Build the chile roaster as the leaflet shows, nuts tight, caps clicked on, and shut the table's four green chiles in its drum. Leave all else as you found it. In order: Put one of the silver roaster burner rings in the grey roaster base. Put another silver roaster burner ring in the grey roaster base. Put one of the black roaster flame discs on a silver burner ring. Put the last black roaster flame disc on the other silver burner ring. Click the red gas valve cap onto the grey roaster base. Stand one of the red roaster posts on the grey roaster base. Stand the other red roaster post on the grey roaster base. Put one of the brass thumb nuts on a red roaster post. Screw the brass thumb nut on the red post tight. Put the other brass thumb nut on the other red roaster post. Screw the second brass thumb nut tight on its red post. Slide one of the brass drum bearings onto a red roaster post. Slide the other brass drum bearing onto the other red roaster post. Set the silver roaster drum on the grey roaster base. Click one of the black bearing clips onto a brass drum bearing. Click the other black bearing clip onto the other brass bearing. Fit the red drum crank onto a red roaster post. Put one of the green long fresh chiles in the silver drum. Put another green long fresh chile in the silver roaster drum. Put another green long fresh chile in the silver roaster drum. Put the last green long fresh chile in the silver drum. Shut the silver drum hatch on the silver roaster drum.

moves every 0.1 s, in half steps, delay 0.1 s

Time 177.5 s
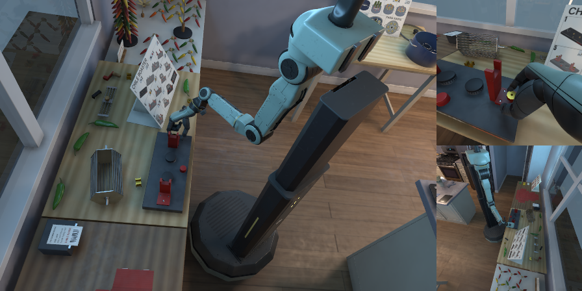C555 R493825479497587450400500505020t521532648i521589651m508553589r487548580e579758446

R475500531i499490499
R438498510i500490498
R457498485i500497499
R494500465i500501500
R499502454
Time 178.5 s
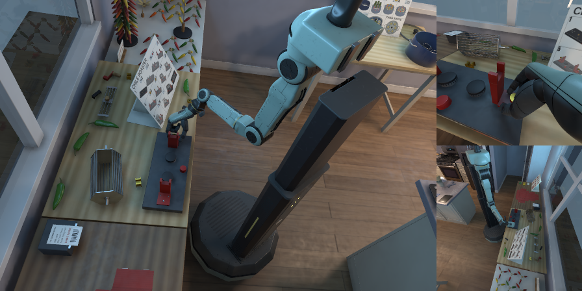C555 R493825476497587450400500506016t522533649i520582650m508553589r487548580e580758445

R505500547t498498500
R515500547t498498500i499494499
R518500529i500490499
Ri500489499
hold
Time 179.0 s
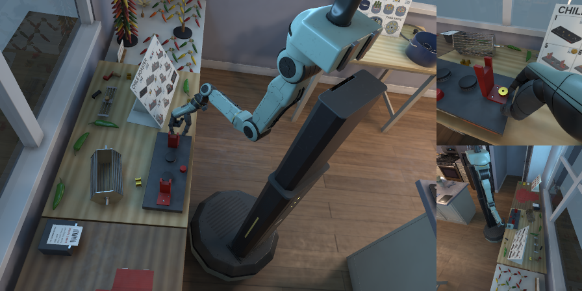C555 R495825485497587450400500506018t519531648i520584650m508553589r487548580e578757450

Ri500494499
R493502497i501493498
R460502499i501493498
R430500498i500495499
R453498483i499500500
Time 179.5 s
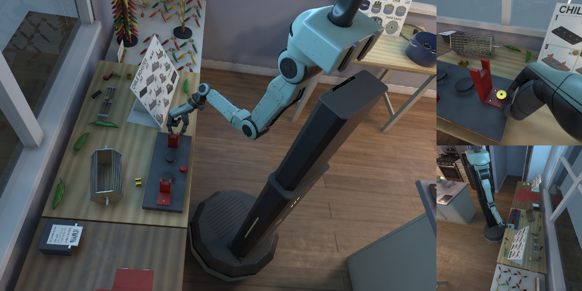C555 R489825485497587450400500506015t519531648i521577649m508553589r487548580e576757451

R494500467i499504501
R499502454t503503500i499505501
R494504450t507505501
R527502465t509510500
R561500488t506512499
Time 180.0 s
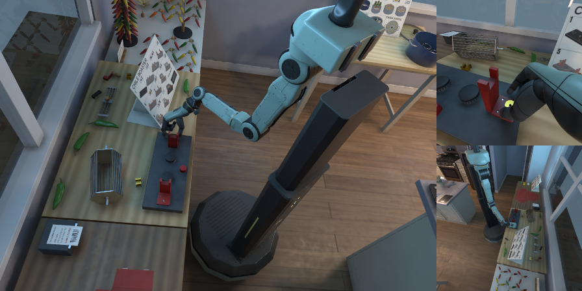C555 R486825477498587450400500505022t518526649i520581650m508553589r487548580e575757449

R544500513t502504499
R509500536t499499500
R505500547t498497500
R509500547i500494499
R477502532i501490498
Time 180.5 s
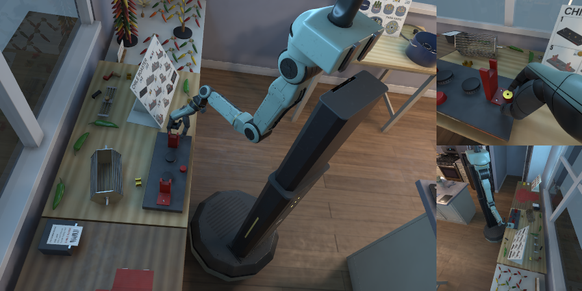C555 R493825482497587450400500506021t520531649i519589651m508553589r487548580e578757448

R438500510i501490498
R455498484i500497500
R493500465i499501501
R499500454t503503500
R493502452t506506500i500501500
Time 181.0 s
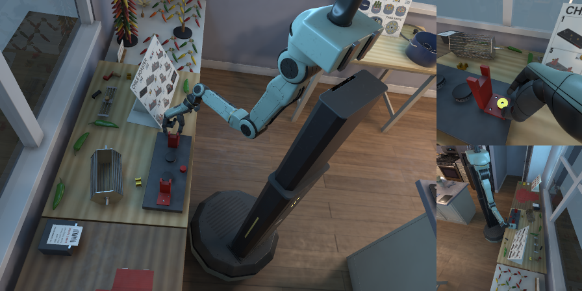C555 R486825481498587450400501505024t514524649i520581650m508553589r487548580e574757452

R524502467t507511500i500501500
R561502488t505511499
R546502514t501503500
R509498536t499499500
R505498547t498498500
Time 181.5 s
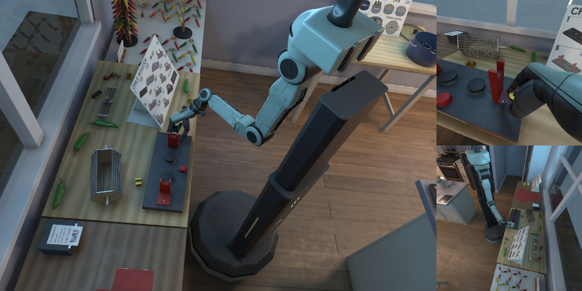C555 R493825477497587450400500506017t522533649i521585651m508553589r487548580e580758445

R509500547t498498500i499494499
R475502531i500490498
R438500510i501490498
R457498485i500497500
R493500465i500501501
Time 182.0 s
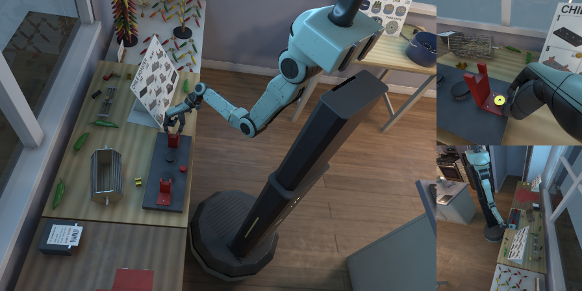C555 R486825485498586450400500505018t518529649i520580649m508553589r487548580e573756453

R497500454
R493502452t507506500i500501500
R526502467t508511499
R561502488t506512499
R546500514t501503500
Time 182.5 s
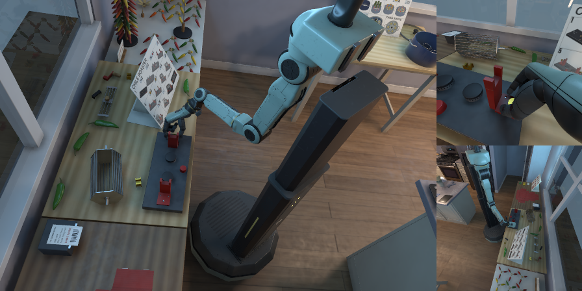C555 R490825476498587450400501506017t521531649i520581650m508553589r487548580e577758447

R509498536t499499500
R503500546t497497500
R508500551t498498500
R475500540i499490498
R440498515i500489498
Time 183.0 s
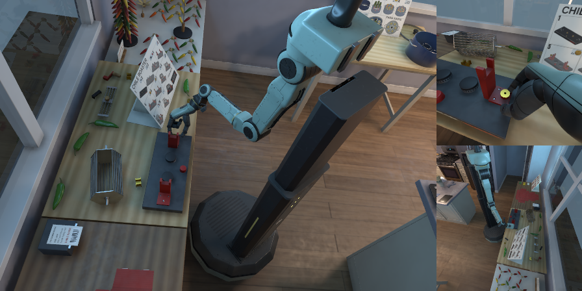C555 R493825484497586450400500506020t520531649i520586651m508553589r487548580e577757449

R457498485i500497499
R493500463i500501500
R497500454
R493500452t507505500
R528504462t513509500
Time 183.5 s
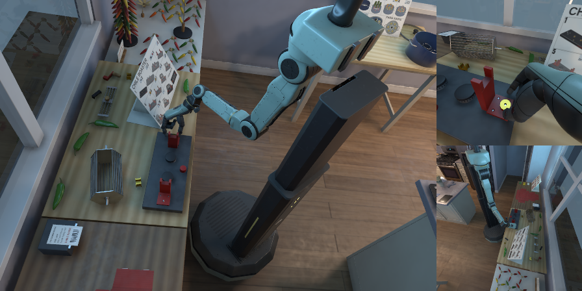C555 R485824480498587451400500505026t507522648i520581650m508553589r487548580e574757451

R561506477t516514499
R544502509t504505499
R509498536t499500500
R504500549t496498501
R508500551
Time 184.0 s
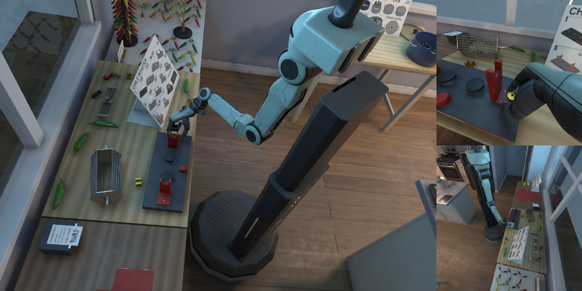C555 R493825479497586450400500505019t522532648i521588651m508553589r487548580e579758446

R474500537i499489499
R439498512i500489499
R455496484i500497500
R493500465i500501500
R496502455
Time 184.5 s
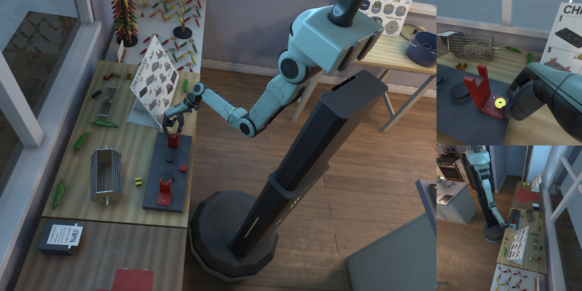C555 R486825483498587450400501505021t515527649i520580650m508553589r487548580e573756453

R493502454t508505499
R526504461t513509500
R562506473t519513500
R545502507t506506499
R509500536t499500500
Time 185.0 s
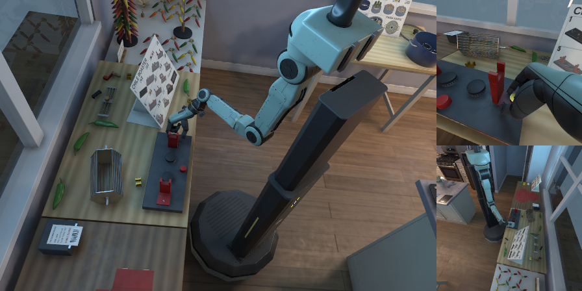C555 R492825476498587450400501506017t522531649i520581650m508553589r487548580e580758445

R503500551t496498501
R507498552
R473498539t498499500i499489498
R439500512i500489498
R455498484i500497500
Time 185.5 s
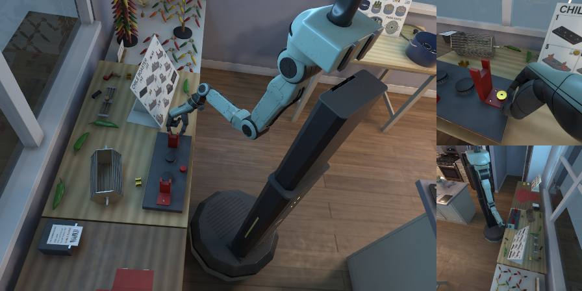C555 R489825485497586450400500506017t520531649i520582650m508553589r487548580e576757451

R493498465i500501501
R496500455
R488502454t507505500i500501500
R502504468t513509500
R519506484497500501500t518514500
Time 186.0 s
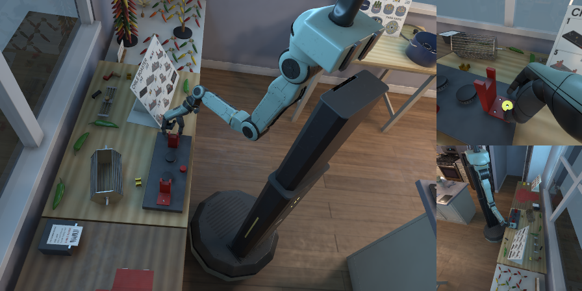C555 R486825478498587450400501505027t512521649i520581650m508553589r487548580e575757450

R517502505500486504500t509512499
R510500513500470504500t500502500
R502500516499464504500t496498500
R499502513499466504500t495496500
R500500506499480502500t496497500
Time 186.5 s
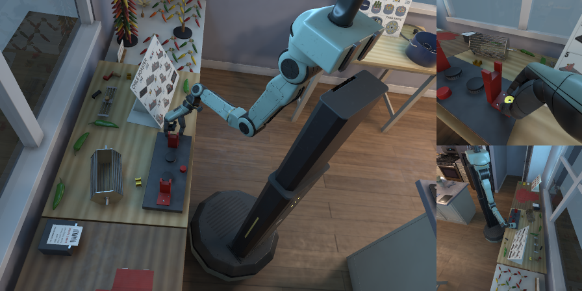C555 R489825479505587450401497484016t522532649i520581650m508553589r487548580e571756454

hold
Rt498499500
hold
R499500502
Rt501500500
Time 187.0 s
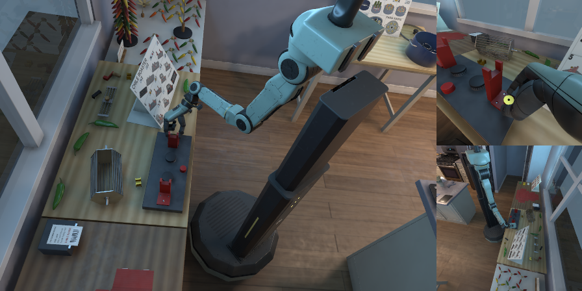C555 R489825479508587451402497479018t519530648i520581650m508553589r487548580e568755458

hold
R498500499t501501500
hold
hold
R500500504499484502500
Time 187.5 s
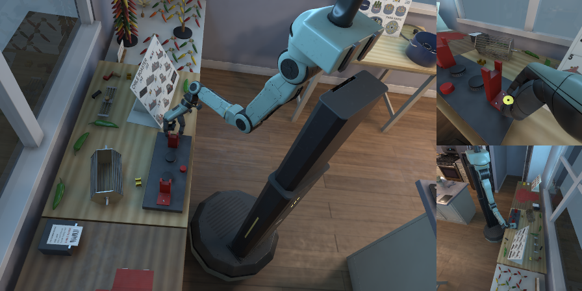C555 R489825479508587451402497479018t520530649i520581650m508553589r487548580e568755458

R499502508499472502500
R498500506499480502500
R499500502499492502500t499500500
hold
hold
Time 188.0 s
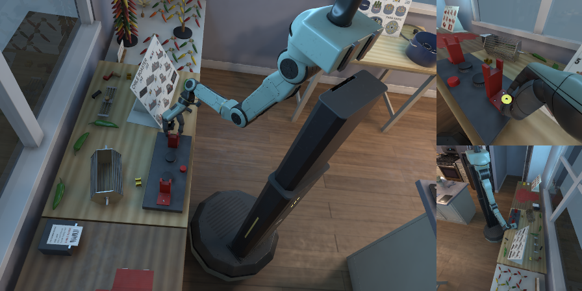C555 R488826481513587452406495465017t521531649i520581650m508553589r487548580e563752463

hold
Rt499499500
hold
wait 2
R502502501t498499501
R503504503
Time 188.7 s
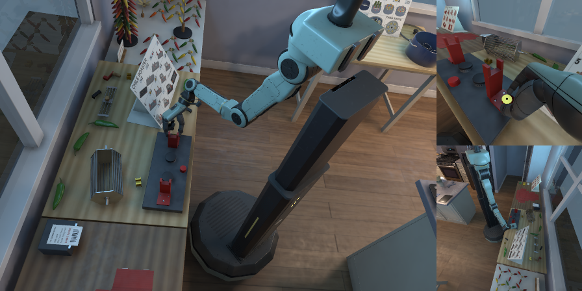C555 R489825480513587452406495465017t520531648i520581650m508553589r487548580e563752463

hold
R500504500500498500500
hold
Rt497496500
R502504501500500500500t497501500i500498500
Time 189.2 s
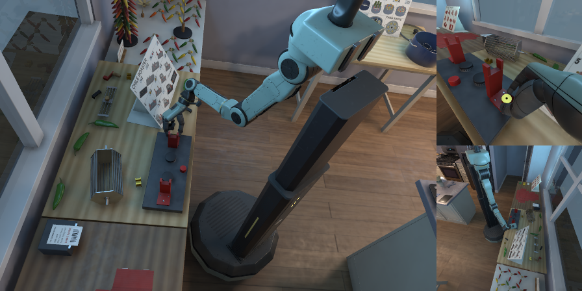C555 R489825481514587452407495464016t521532649i520581650m508553589r487548580e563752464

Rt498505500i500495500
Ri500495500
Rt498505500i500497500
Rt498506499i500499499
Rt499506498i501493498
Rt500515495i503483495m500500497r500501497
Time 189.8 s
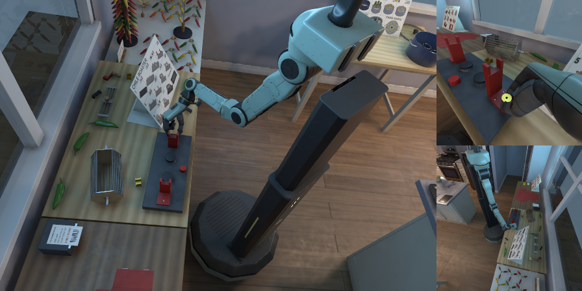C555 R489826481514587452407495464011t521536649i520579650m508553589r487548580e563752464

Rt500524492i504475492m500500496r500500496
Rt500525491i504473491
Rt501525491i504474491m500500496r500500497
Rm500500496r500500497
Rm500500496r500500497
Rm500500496r500501497
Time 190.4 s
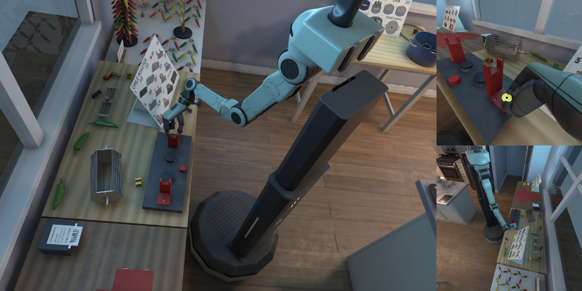C555 R489826481514587452407495464009t521537648i521577650m508553583r487549574e563752464

R498502499500504500500m500500496r500501497
R500502500500516500500
R503502499500530500500m500500497r500501497
R504502500499536502500
R505504498499538502500
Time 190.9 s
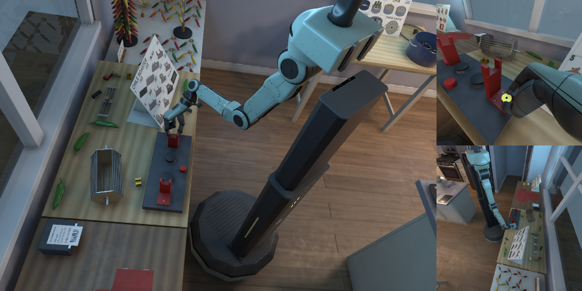C555 R489826481511586451404496472009t520537648i521577650m509553578r487550570e567754460

R503504497499538502500t505524492m500501499r500501499
R502504494500538500500
R503504493500538500500
R503504493499538502500
R501506492501538503500t508524492
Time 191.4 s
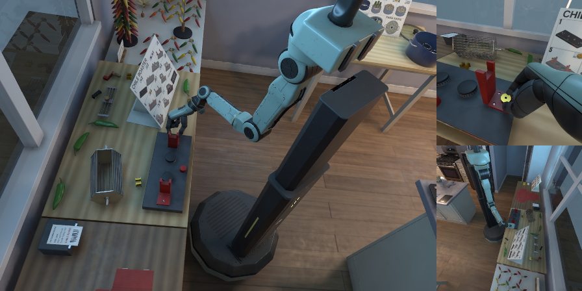C555 R490825482492587451401496509008t516538648i521576650m509554576r487551568e578758447

R501506492501536503500
R499506493499524502500t511524492
hold
hold
R497502497t510518495i503482494
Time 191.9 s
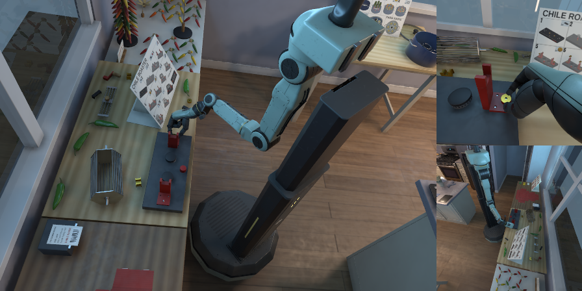C555 R490825481480587455405495532008t514538647i521576650m509554576r487551568e586758439

R498500499500500500500t503506499i501494499
R498498499t500499500i500501500
hold
R498498499t501500500
Rt501500500i500501500
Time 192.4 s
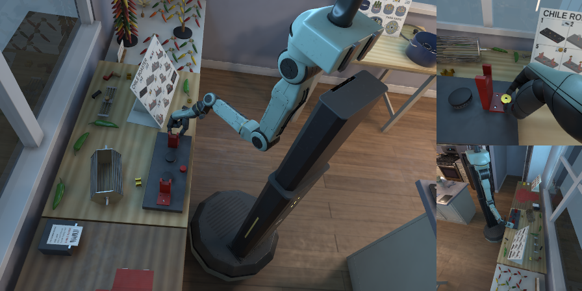C555 R490825481481587455405496532011t513536648i521578650m509554576r487551568e586758439

Rt501498500i499503500
Rt503493500i499507500m500499504r500499503
Rt505491501m500499507r500498507
Rm499500507r500497508
Rt503497501m499500507r500499507
Rt501500500m500500503r500500505
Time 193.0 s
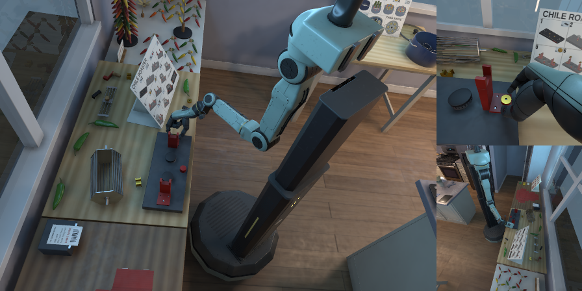C555 R490825481480587455405495532023t518527649i520585650m508553582r487549574e586758439

R502500501m500500503r500500503
Rm500500503
R503500499r500500501
Rm500500502
R500500500m500500502
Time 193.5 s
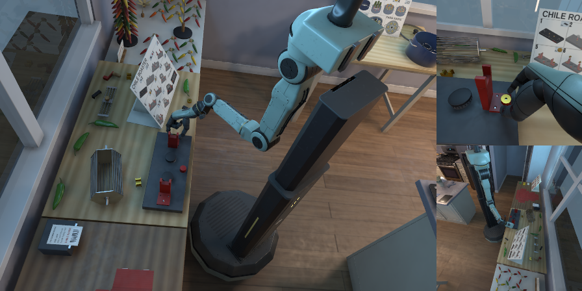C555 R490825481480587455405495532023t519527649i520586650m508553588r487548579e586758438

hold
hold
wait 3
R500478500
R500460504503500499500
R505464526518504492500
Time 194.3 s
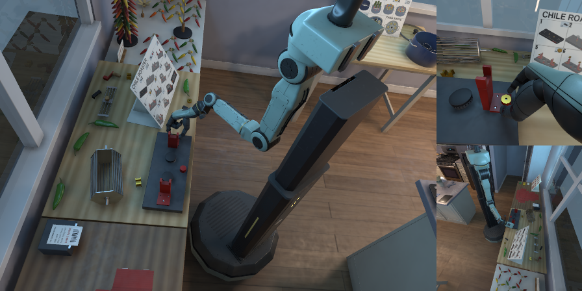C555 R490823481480587455405495532023t519527649i520586650m508553589r487549580e586758438

R510478549534508486500
R514492579541510484500
R515504601542510482500
R518508611542512480500
R520510611545512479500
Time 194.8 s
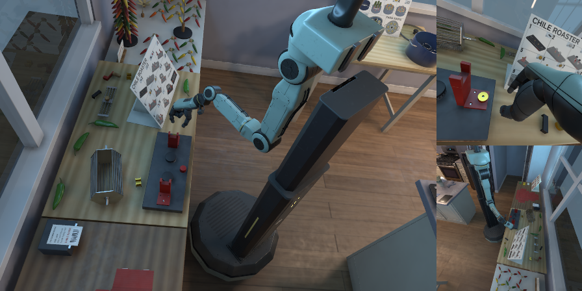C555 R494819499489598483407497538023t519527649i520586650m508553589r487549580e586758438

R520510611546512477500
R520510611546512476500
R523510610545510475500
R523508608542508476500
R520510601539508477500
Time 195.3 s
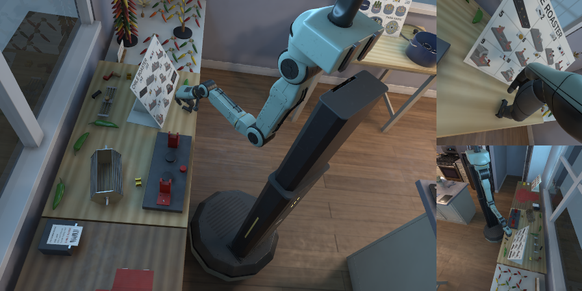C555 R500821528508598519411498546023t519527649i520586650m508553589r487549580e580758444

R519514587537506478500
R512518556529502481500
R507522526522500487500
R503518510514500493500
hold
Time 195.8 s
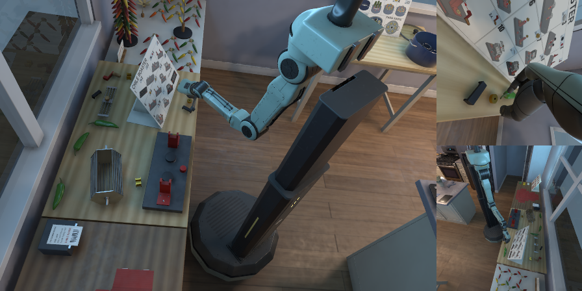C555 R505825552528583548414500550023t519527649i520586650m508553589r487549580e575757451

R500502500
hold
R500502500
hold
hold
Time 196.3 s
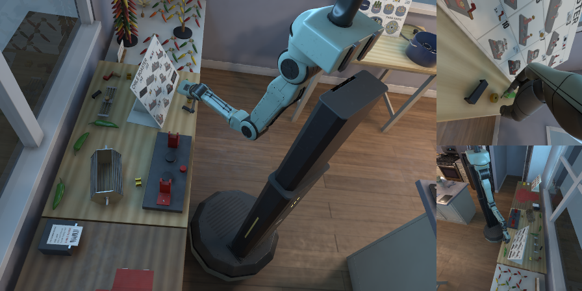C555 R505826552529582550414500550023t519527649i520586650m508553589r487549580e574757451

hold
R500514500
R500530500
R500536500
R500534500
R501530498
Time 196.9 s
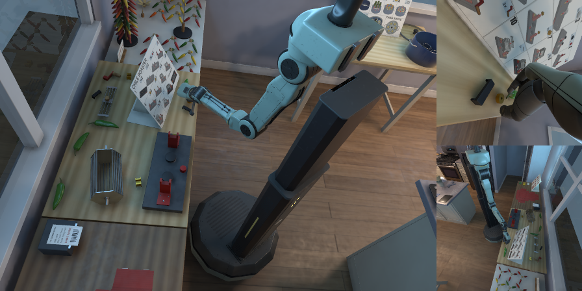C555 R505832552529582550414500550023t519527649i520586650m508553589r487549580e573757452

R501526498
R500514500
R498504499
hold
R500500500
Rt500502500i500497500
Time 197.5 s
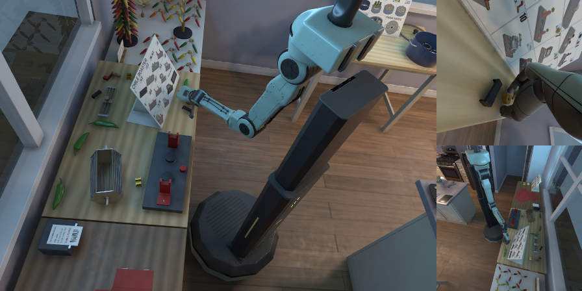C555 R505836552529582550414500550023t519527649i520585650m508553589r487549580e572756453

Rt500505500i500494500
hold
Rt500504500i501494500
Rt500504500i501493500
Rt500504500i501493500
Rt500501500i501493500
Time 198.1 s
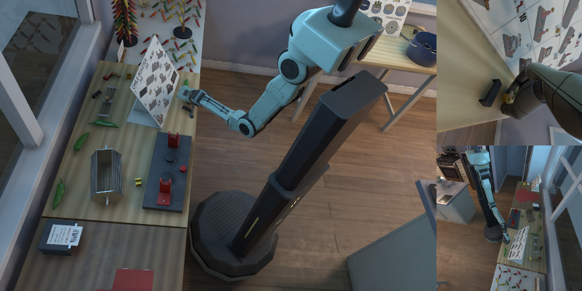C555 R505836552529582550414500550014t519533649i520579651m508553589r487549580e572756453

Rt500506499i501492498m500500499r500500499
Rt501513496i502486495m500499496r500500496
Rt502520494i503481493
R500498500t502517495i502485495m500500496r500500496
R500480500t502510498i501491498m500500496r500500497
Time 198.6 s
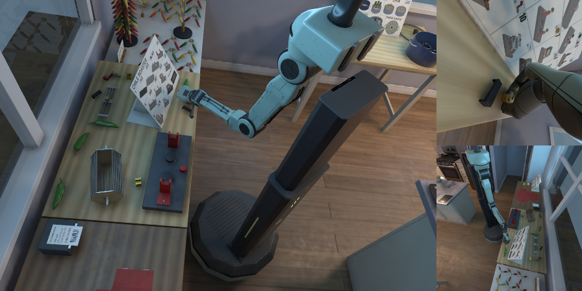C555 R505836552529582550414500550010t519534648i521575650m508552586r487549576e572756453

R499458497t502508498i501493498m500500496r500500497
R496434483500496500500i501493498m500500496r500501497
R493422463501494498500t502508498m500500496r500501497
R487422435503492499500t502511497i501491497m500500496r500501497
R481426408501490498500t503513497i502489497m500500497r500501497
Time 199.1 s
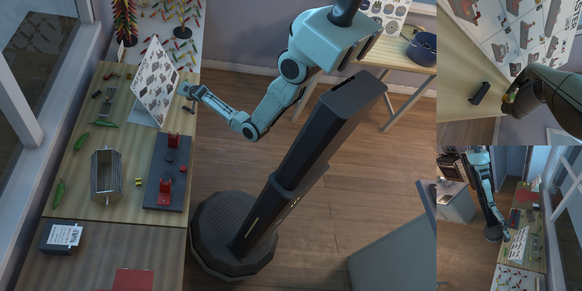C555 R504823548528582551412500548011t519534648i521575650m508552580r487550571e576757448

R479436392501490498500t502514496i502487496m500501497r500501497
R477446385501490498500t502516496i502485496r500501498
R479454381498490499500t502518495i502484495m500501499r500501499
R477456381498490499500t503518495i503483495
R477462381500488500500i503483494
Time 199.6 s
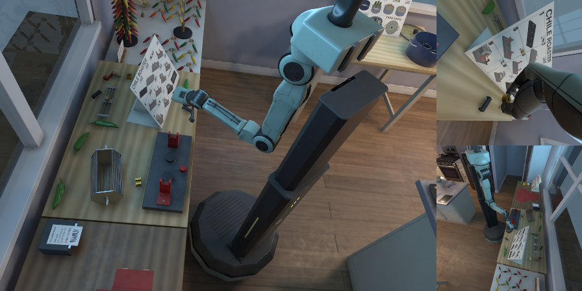C555 R499806519523581554408500539011t519535648i521575650m508553576r487551568e589758436

R478464379500488500500t503518495
R479468380498488499500
R479470381498488499500
R480474382498486499500
R481474380496484499500
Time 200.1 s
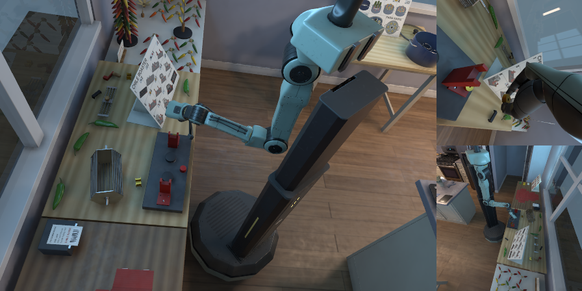C555 R492797486517580557404500528011t519534648i521574650m508554576r487552568e597758436

R484474379496484499500
R484474379497484501500
R485474377497484501500
R485472376498484499500
R488472374498482499500t504519495i502484495
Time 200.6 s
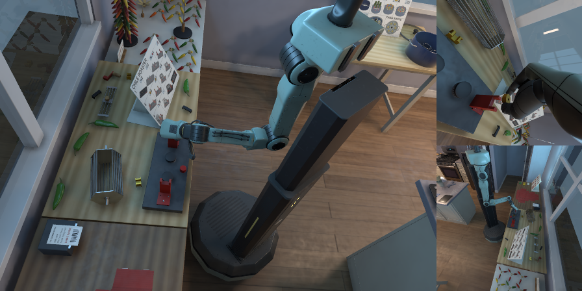C555 R488789453507581558401500513011t519534648i521574650m508554576r487552568e596758440

R489474373497482501500
R491480371497482501500
R492488370498482499500
R493506372498480499500
R496526376498480499500
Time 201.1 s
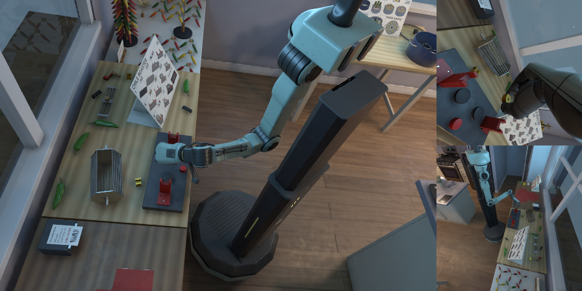C555 R485783419497581559400499496011t520535648i521574650m508554576r487552568e585758437

R498558393496480499500
R499588416496482499500
R502608442498486499500
R502614464497488501500
R501602481496492500500
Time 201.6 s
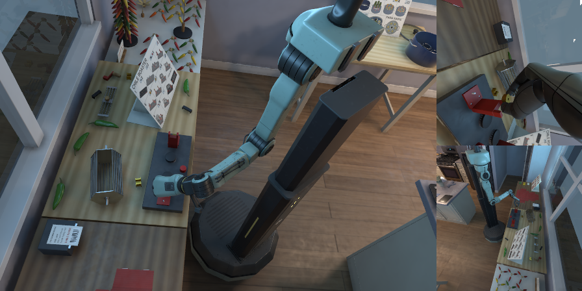C555 R484801393488581558402500480011t520535648i521575650m508554576r487552568e580758431

R501580492496494499500
R500554496
R501532498
R500516500497498501500
Rt503518495i503485495
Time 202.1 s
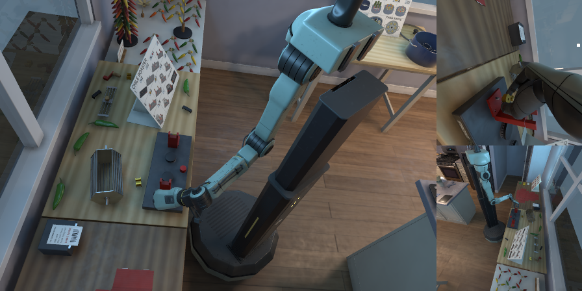C555 R484821390486581556403500476011t520535648i521575650m508554576r487552568e579758430

R500502500t502512497i501490497m500501499
Rt502508498i501494498
hold
hold
hold
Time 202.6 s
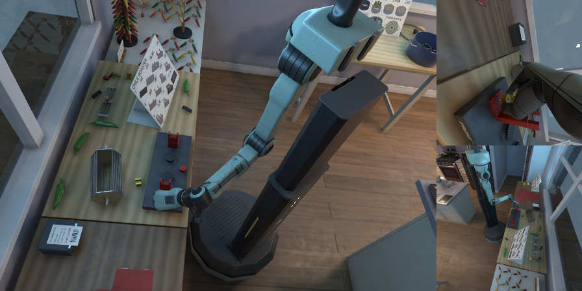C555 R484822390486582556403500475012t520535648i521576650m508555575r487552568e579758431

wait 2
R502504501
R500508500
R500508500
R500508500
R500510500
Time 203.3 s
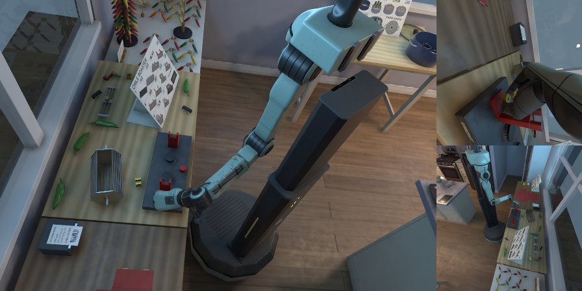C555 R484823390486582556403500475012t521535648i521576650m508555575r487552568e579758431

R502514501
R502512501t502510498i501491498
Rt501511497i501489497
Rt500510497i501491498
Rt500509498i501494499
